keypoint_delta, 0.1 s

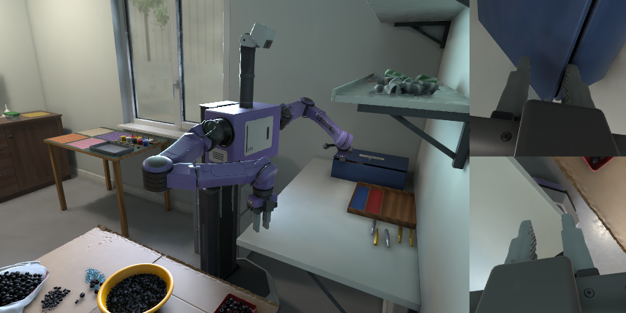R 103 559 865, 0 100 -1, -87 0 -50, 30. L 618 511 1509, 34 64 69, -29 77 -57, 36. Base. Camera 651, 1 33 94, 100 -2 0

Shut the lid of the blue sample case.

R500500500 L496500493501496502498503497 B500500500
